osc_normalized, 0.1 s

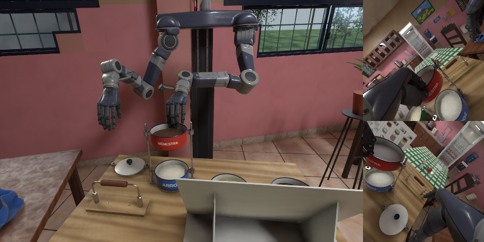R 451 -447 231, 0 0 -100, 100 -1 0, 96, tips 15 -12 123, 21 106 124, 4 106 125, -13 107 122, -28 104 102. L 511 -212 227, 42 -10 -90, -85 30 -43, 0, tips 16 -42 124, 22 -53 126, 4 -52 125, -13 -58 120, -28 -49 109. Base. Camera 1220 -198 529, -92 3 -38, 5 100 -4

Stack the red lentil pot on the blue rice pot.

[0.000, 0.000, 0.000, 0.000, 0.000, 0.000, -1.00, 0.000, 0.000, 0.000, 0.000, 0.000, 0.000, 0.000, 0.000, 0.000, 0.000, 0.000, 0.000, 0.000, 0.000, 0.000, 0.001, 0.000, -0.135, 0.000, 0.000, 0.000, 1.00, -0.009, 0.009, 0.009, 0.000, 0.000, 0.000, 0.000, 0.000, 0.000, 0.000, 0.000, 0.000, 0.000, 0.000, 0.000, 0.000, 0.000, 0.000]
